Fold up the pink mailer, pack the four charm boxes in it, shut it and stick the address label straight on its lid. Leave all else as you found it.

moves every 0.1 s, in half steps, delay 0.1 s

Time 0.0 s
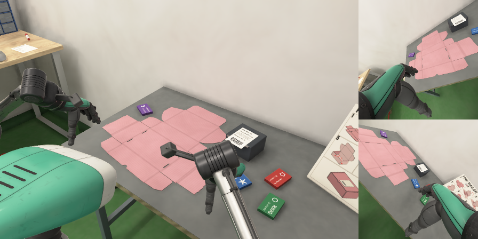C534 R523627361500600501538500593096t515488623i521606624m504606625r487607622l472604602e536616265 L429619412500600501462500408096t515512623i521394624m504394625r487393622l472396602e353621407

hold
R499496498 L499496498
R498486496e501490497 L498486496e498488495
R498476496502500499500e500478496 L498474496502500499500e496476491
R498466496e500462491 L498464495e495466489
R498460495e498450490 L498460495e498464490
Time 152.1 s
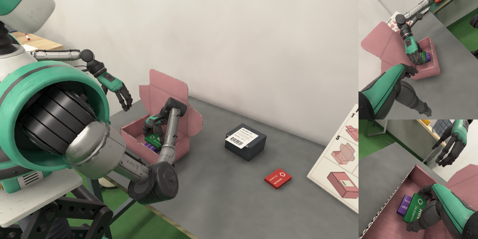C534 R475668464498600503427497569080t514497625i521592626m504593625r487592622l472591609e485627366 L433646493500600500408500539096t515511623i521396625m504395625r487395621l472397603e332590482

R501504499t500506501i500497500m500499500r500499500
R503508497t500500499i500501500m500501500r500501500
R502508496497500500500t500499500i500501500m500501500r500502500l500501500
Rt500499500i500502500m500502500r500502500l500502499
R500502500t500498500i500502500m500502500r500502500l500503499
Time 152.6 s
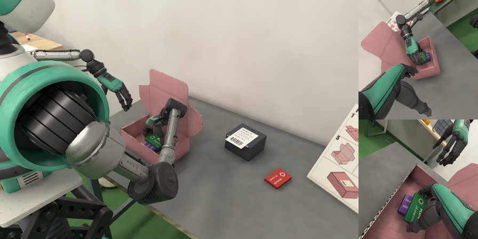C534 R476669464499600501427498569085t515495625i521595626m504595625r487594621l472592608e486627366 L433646493500600500408500539096t515511623i521396625m504395625r487395621l472397603e332590482

Rt500496499i500506500m500506500r500506500l500506497
Rt500490497i500512498m500513499r500511499l499514493
Rt500484494i500515495m500517496r500517496l500518490
Rt500483492i500516492m500518492r500517493l499519487
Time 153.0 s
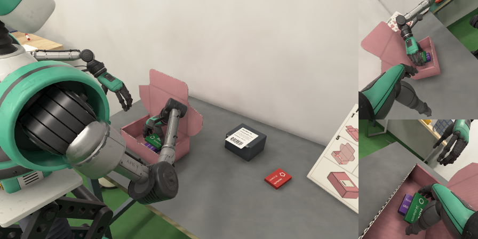C534 R476669464498600501427498569096t515488623i521605624m504605625r487603621l472599605e485627366 L433646493500600500408500539096t515511623i521396625m504395625r487395621l472397603e332590482

Rt501488493i500512492
Rt500495496r500508495
Rr500504498l499505495
Rl500504497
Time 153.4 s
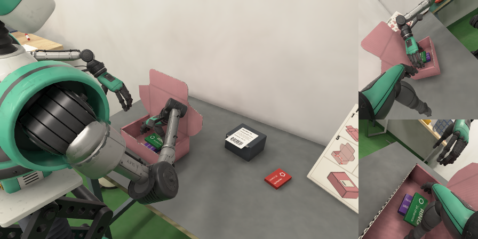C534 R476669464498600501427498569096t515474615i521619616m503619618r487619614l472612596e485627366 L433646493500600500408500539096t515511623i521396625m504395625r487395621l472397603e332590482

hold
Rl499503497
R500498500
R500496500
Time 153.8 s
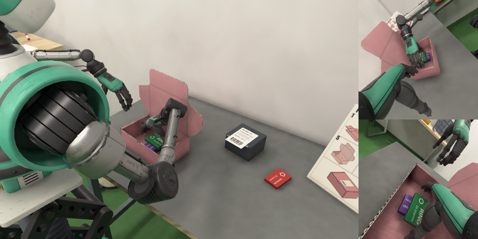C534 R476669464498600501427498569096t515474615i521619616m503619617r487620613l472616593e485627366 L433646493500600500408500539096t515511623i521396625m504395625r487395621l472397603e332590482

R500492500
R501470499
R501440499
R510414490501506501500
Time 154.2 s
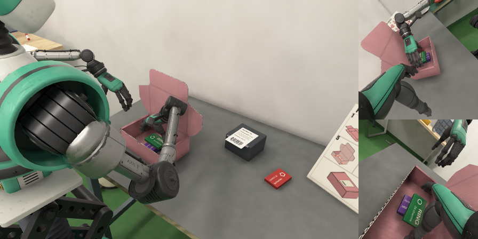C534 R476665464499600502427498569096t515474615i521619616m504619617r487620613l471617592e486626366 L433646493500600500408500539096t515511623i521396625m504395625r487395621l472397603e332590482

R521406475500514500500
R540420455500526500500
R555444438500534500500
R562470429499540501500
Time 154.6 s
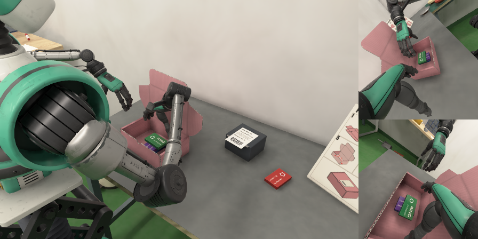C534 R481648458499600502437497577096t515474615i521619616m504620617r487620613l471617592e491625362 L433646493500600500408500539096t515511623i521396625m504395625r487395621l472397603e332590482

R564488427499540501500
R564498427500540500500
R564500427500540500500e495500415
R564498427499540499500e490496419
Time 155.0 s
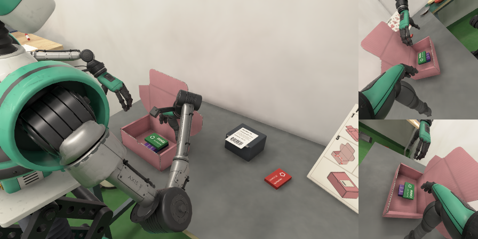C534 R494646443499600503461497592096t515474615i521619616m504620617r487620613l471617592e493625344 L433646493500600500408500539096t515511623i521396625m504395625r487395621l472397603e332590482

R564500427499540499500e489492423
R565500432499540499500e489488429 L500498500
R569502436500538500500e488488437
R577500445500538500500e489490453
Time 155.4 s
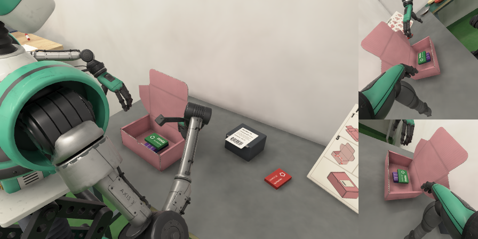C534 R508646429500600503489497599096t515474615i521619616m504620617r487620613l471617592e490624328 L433646493500600500408500539096t515511623i521396625m504395625r487395621l472397603e332590482

R584502452497540500500
R592504464499540499500
R599506474499540499500
R605506484499540499500
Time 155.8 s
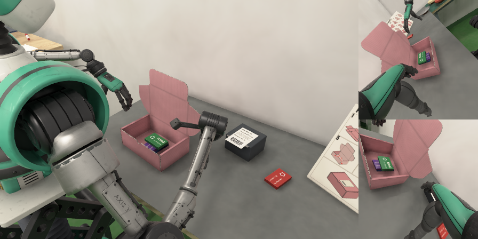C534 R528647419501600503520497598096t515474615i521619616m504620617r487620613l471617592e489622321 L433646493500600500408500539096t515511623i521396625m504395625r487395621l472397603e332590482

R612506491499540499500
R616506496500540497500
R618506497500540497500
R616506499500540497500
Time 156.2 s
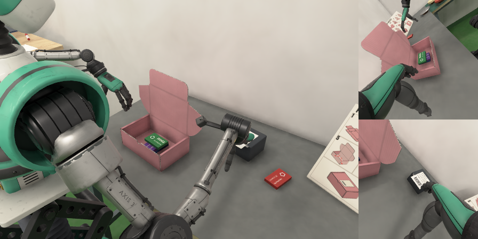C534 R551648417501600502546498589096t515474615i521619616m504620617r487620613l471617592e493621328 L433646493500600500408500539096t515511623i521396625m504395625r487395621l472397603e332590482

R616506499500540497500
R615508497500540497500
R615508497500540497500
R609514497500538497500
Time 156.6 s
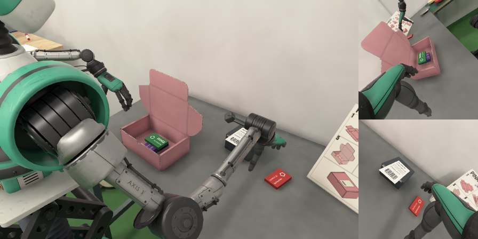C534 R571650417501600502566498575096t515474615i521619616m504620617r487620613l471617592e498619335 L433646493500600500408500539096t515511623i521396625m504395625r487395621l472397603e332590482

R596524498500532497500
R565542500500522497500
R534554501500512497500
R510542502
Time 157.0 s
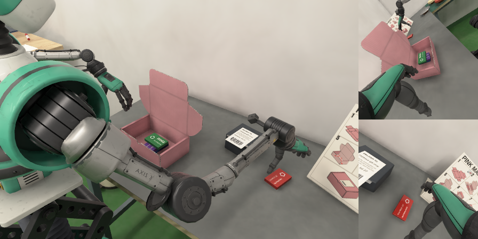C534 R588656416501600502580498560096t515474615i521619616m504620617r487620613l471617592e503615347 L433646493500600500408500539096t515511623i521396625m504395625r487395621l472397603e332590482

hold
R499502499
hold
R500500500
